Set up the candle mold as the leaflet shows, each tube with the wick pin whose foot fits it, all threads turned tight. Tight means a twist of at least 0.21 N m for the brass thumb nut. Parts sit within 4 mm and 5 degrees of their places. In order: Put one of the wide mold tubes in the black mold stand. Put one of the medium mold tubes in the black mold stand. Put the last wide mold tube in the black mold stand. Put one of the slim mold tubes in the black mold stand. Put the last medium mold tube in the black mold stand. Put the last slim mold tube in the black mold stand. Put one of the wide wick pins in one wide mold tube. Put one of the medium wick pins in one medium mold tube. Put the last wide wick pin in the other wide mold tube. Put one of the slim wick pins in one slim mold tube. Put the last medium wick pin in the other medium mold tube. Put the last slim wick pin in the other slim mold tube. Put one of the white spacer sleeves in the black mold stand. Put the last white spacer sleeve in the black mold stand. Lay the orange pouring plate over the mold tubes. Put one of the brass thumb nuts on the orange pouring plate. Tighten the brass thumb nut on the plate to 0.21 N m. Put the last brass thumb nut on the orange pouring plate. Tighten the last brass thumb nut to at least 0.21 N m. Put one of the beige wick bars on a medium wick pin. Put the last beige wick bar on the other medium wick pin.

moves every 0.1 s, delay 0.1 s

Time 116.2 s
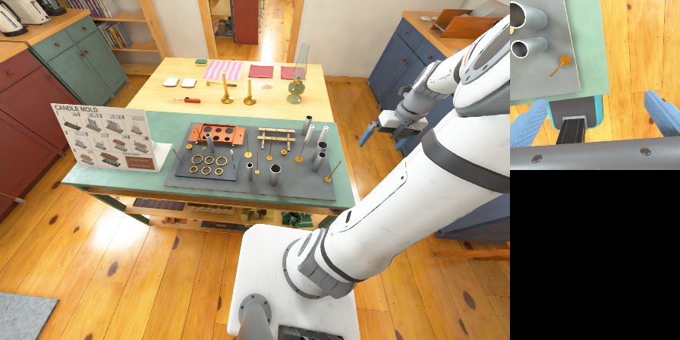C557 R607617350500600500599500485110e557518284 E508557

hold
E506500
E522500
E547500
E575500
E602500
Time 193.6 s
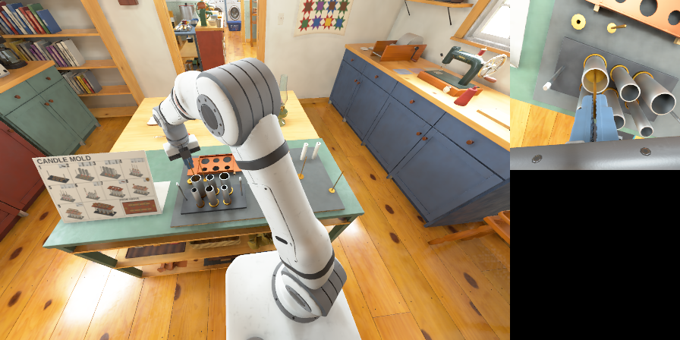C549 R435634370500600501586500551003e494533310 E493549

R500526500
R500525500
R501521500
R500515500
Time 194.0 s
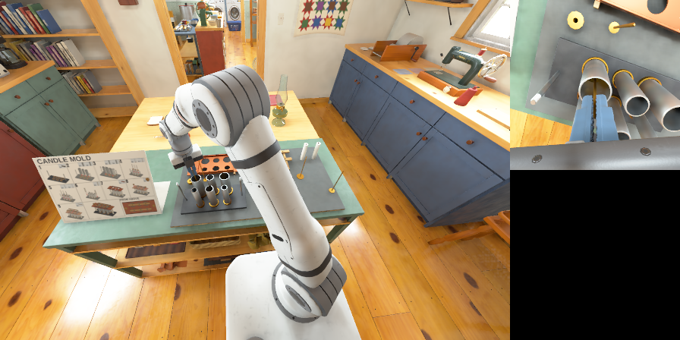C549 R435646370500600500586500551003e490537314 E493549

R500511499
R500508499
hold
hold
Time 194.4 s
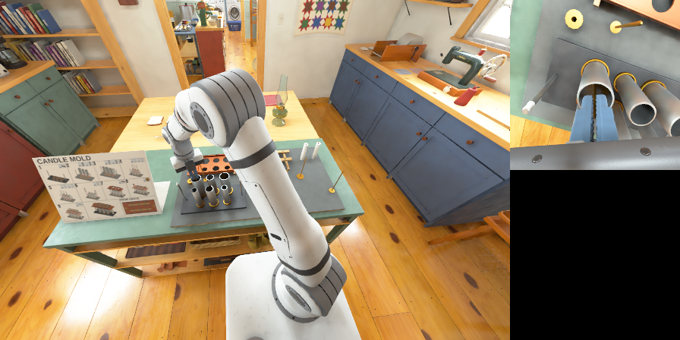C549 R435650370500600501586499551003e489538315 E493549

R500500500
hold
R500500500500500500511
hold
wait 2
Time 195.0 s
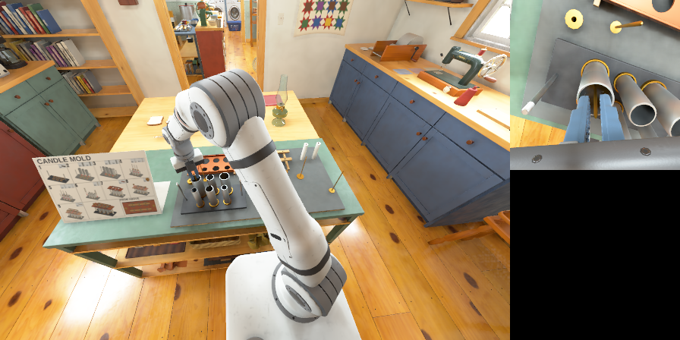C549 R435650370500600500586500551014e489538315 E493549

hold
hold
R500490500
R502480501
R513474503
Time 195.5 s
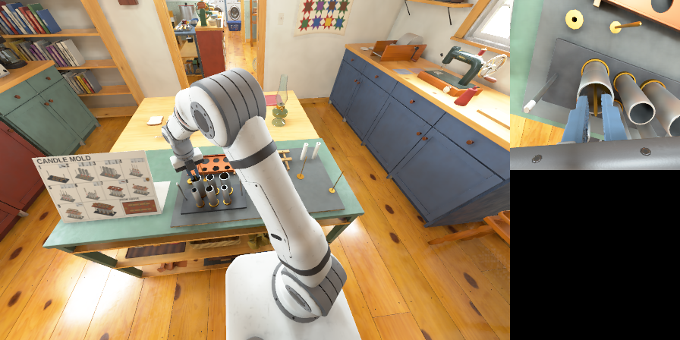C549 R435647370500600501586500551014e489537314 E493549

R526475506500501500500
R541483511500502500500
R551493514500503500510
R557499515500503500500
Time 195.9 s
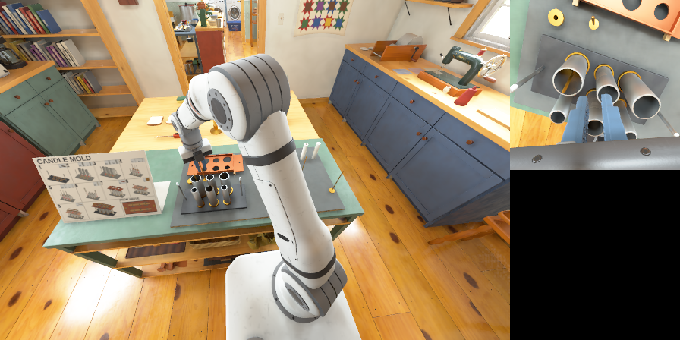C549 R451639374500600501587500549014e500531312 E493549

R557499515500503500500
R557498515
R557499515500502499500
R557499515500503499500
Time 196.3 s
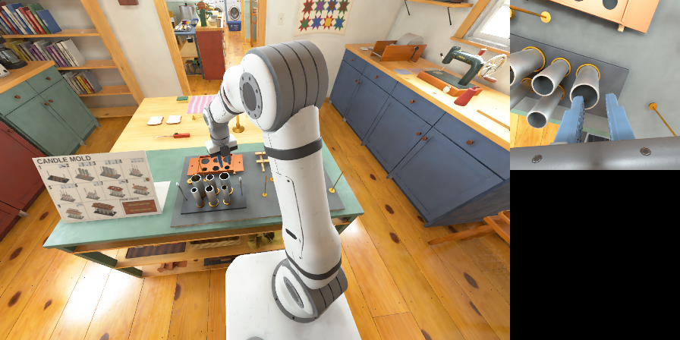C549 R474638380499600501589500546024e511528312 E493549

R557499515500503499500
R557499515500503499500
R557499515500503499500
R557500515500503500500
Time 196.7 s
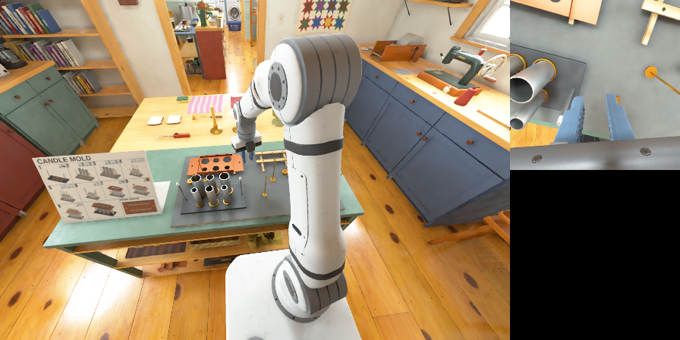C549 R498638386500600500591500542024e520526313 E493549

R556499515500502500500
R553500514500502499500
R546502512500502499500
R531507508
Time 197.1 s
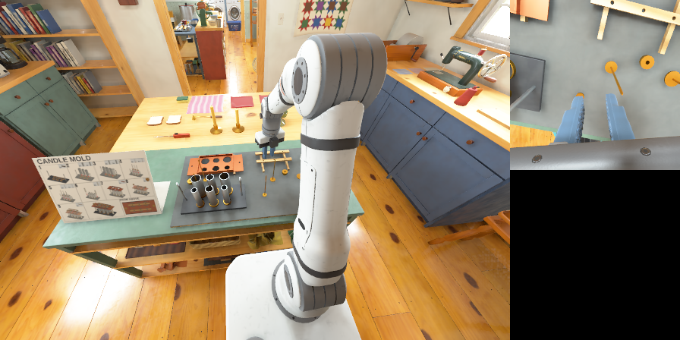C549 R518638391500600500592500539024e526526314 E493549

R516511504
R505509502500501499500
hold
hold
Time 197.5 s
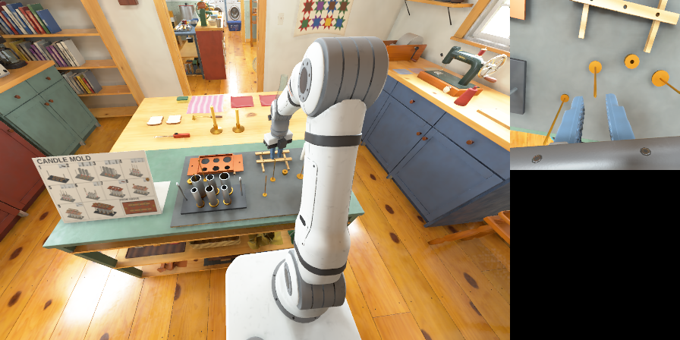C549 R524642393500600500592500538024e529528318 E493549

hold
R500509500
R500518500
R500523500
R500521499
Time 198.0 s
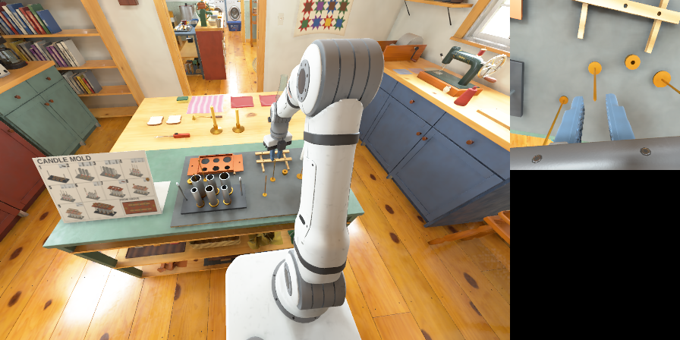C549 R524645393500600500592500538024e529529320 E493549

R500516499
R500510500
R500505500
hold
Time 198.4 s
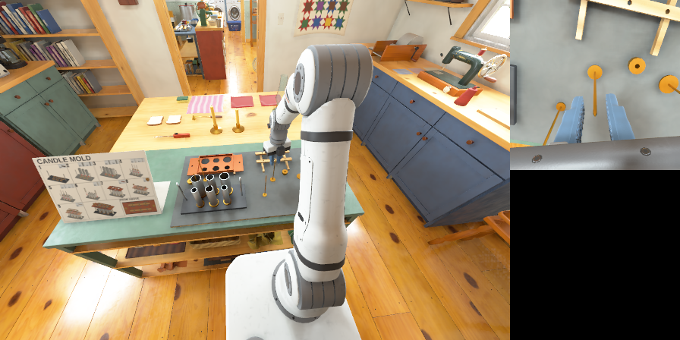C549 R524652392500600500592500538024e529531324 E493549

hold
R500500500500500500476
hold
hold
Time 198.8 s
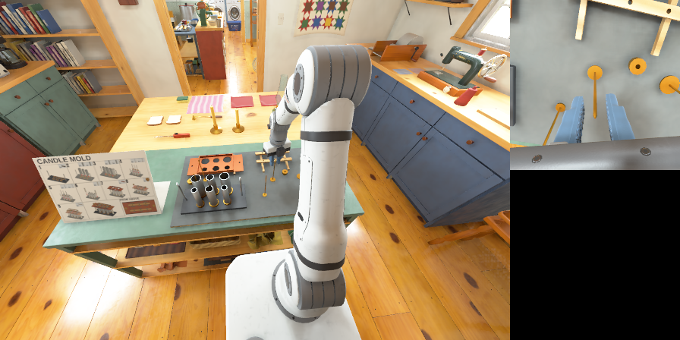C549 R524653392500600500592500538023e529531324 E493549

hold
hold
hold
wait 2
R500491500
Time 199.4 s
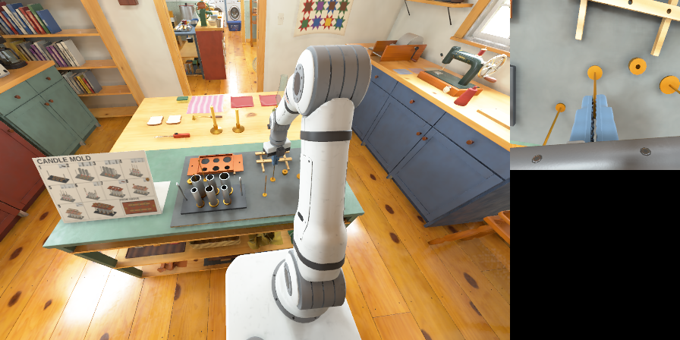C549 R524653392500600500592500538003e529531324 E493549

R499480500
R497468499
R494459498
R487454496
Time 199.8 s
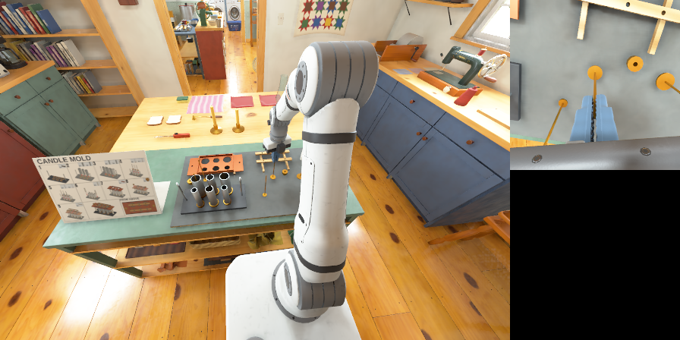C549 R523643392500600500593500538003e529528317 E493549

R480453493
R471456491
R464461490500501500500
R458469488
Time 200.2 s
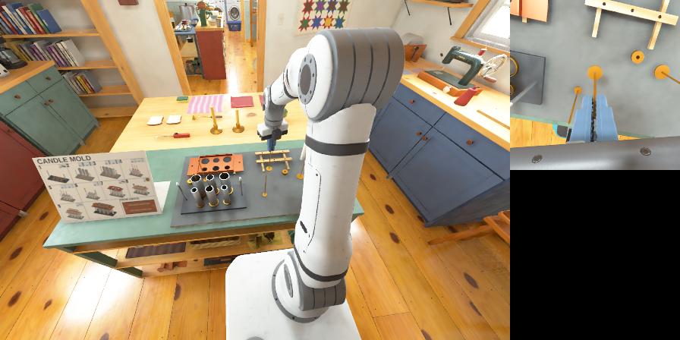C549 R516627390500600500593500538003e527524309 E493549

R454476486500501501500
R452482485500501501500
R450485485
R449487485500501500500
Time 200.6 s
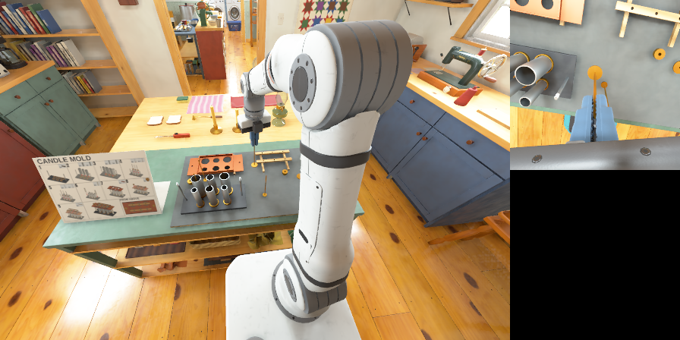C549 R497616385500600501593500536003e523522302 E493549

R449488485
R449488485499501501500
R449488485499502501500
R449488485
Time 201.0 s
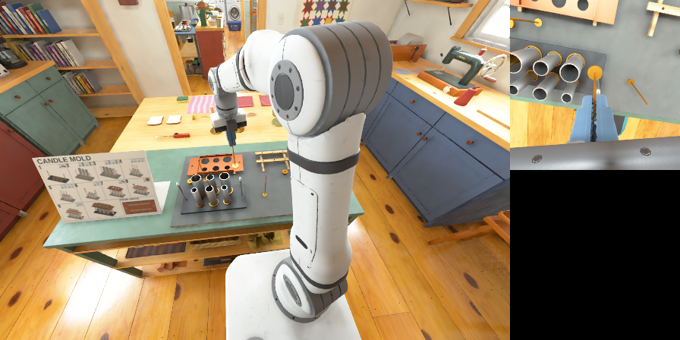C549 R476610379501600500594499535003e517522301 E493549

R451490485
R457499487500501501500
R466510490
R480516495
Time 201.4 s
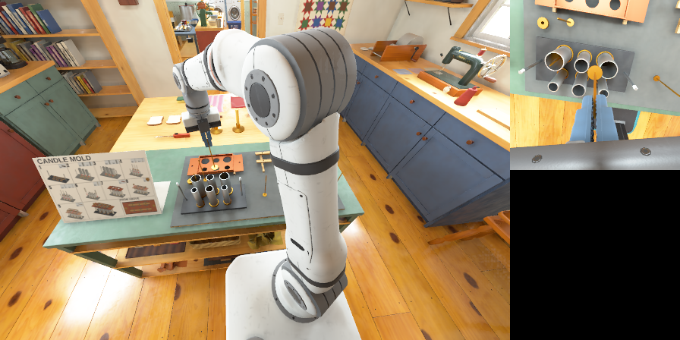C549 R456607373500600500594500533003e510524301 E493549

R492516498
R499509499
R500503499
R500500500
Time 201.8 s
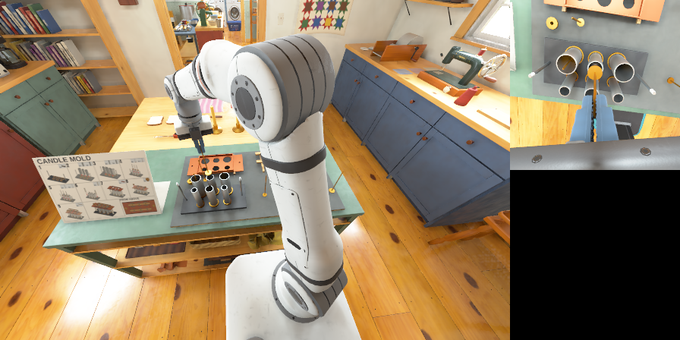C549 R451613371500600500594500533003e507525303 E493549

hold
hold
hold
R501508500
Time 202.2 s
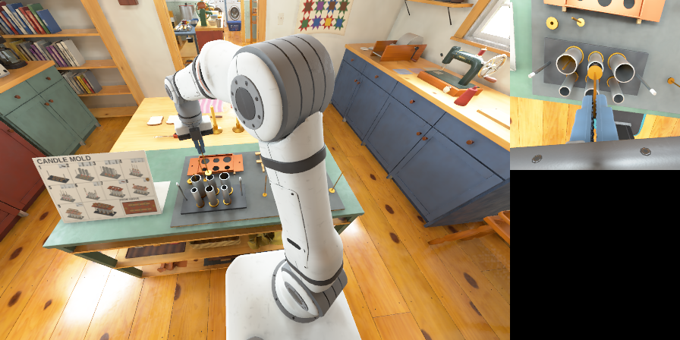C549 R451613371500600500594500533003e506525303 E493549

R501515500
R501517500
R500513500
R500512500
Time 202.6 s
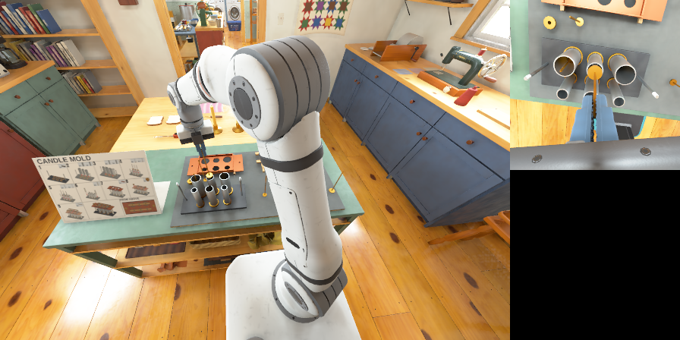C549 R451618371500600500594500533003e506526304 E493549

R500514500
R500520500
R500524500
R500527500
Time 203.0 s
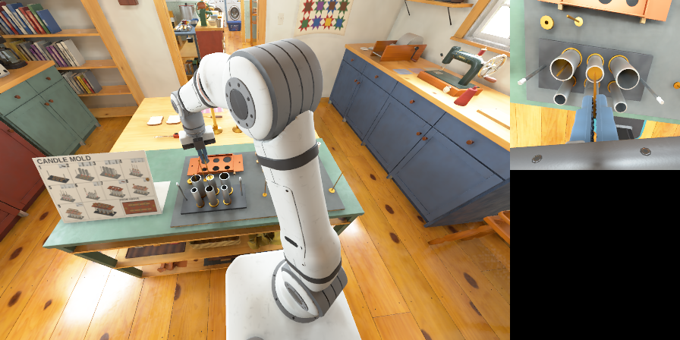C549 R451626371500600500594500533003e503527307 E493549

R500526500
R500527499
R500526499
R500526500
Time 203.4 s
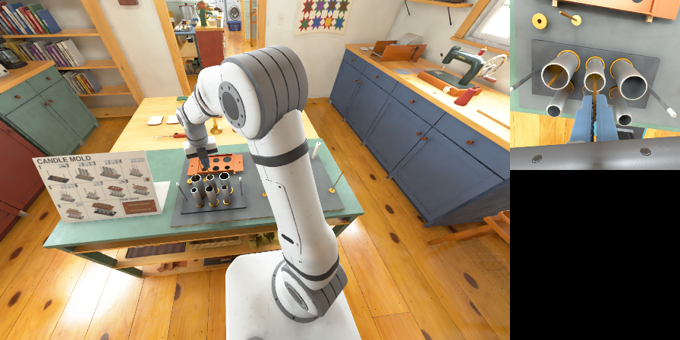C549 R451636371500600500594500533003e501529309 E493549

R501526500
R501521500
R500515500
R500510500
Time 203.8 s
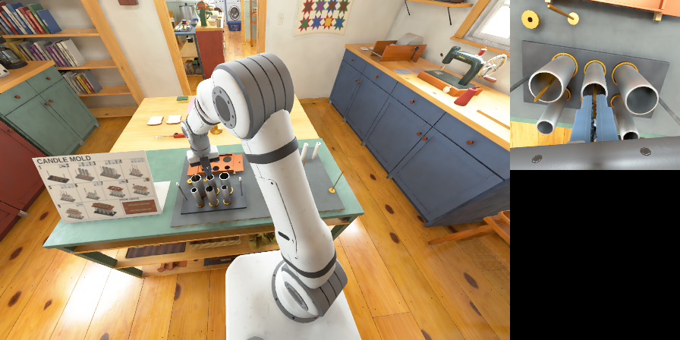C549 R451647371500600500594500533003e498533313 E493549

R500508499
R500505499
hold
hold
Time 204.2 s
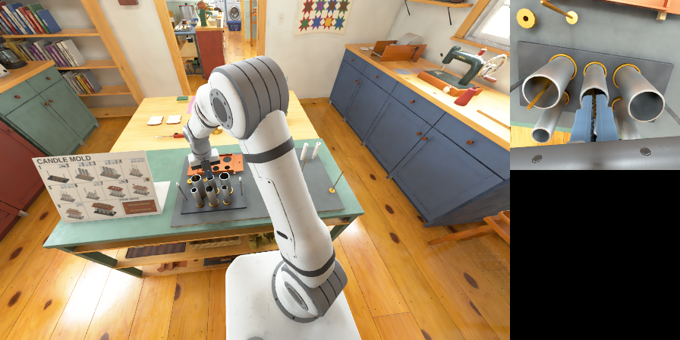C549 R451650371500600500594500533003e497533314 E493549

R500500500500500500511
hold
hold
hold
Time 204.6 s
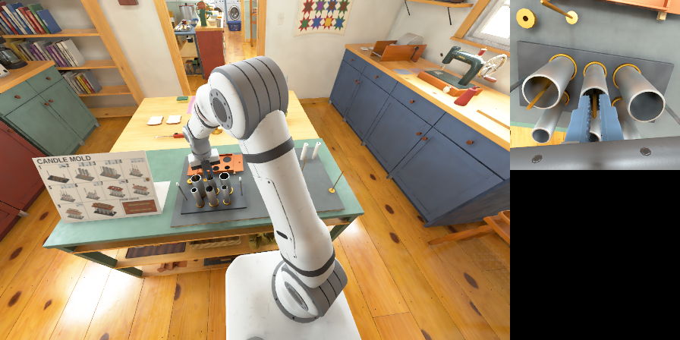C549 R451650371500600500594500533014e497533314 E493549

hold
hold
R500490500
R502480501
R512474503
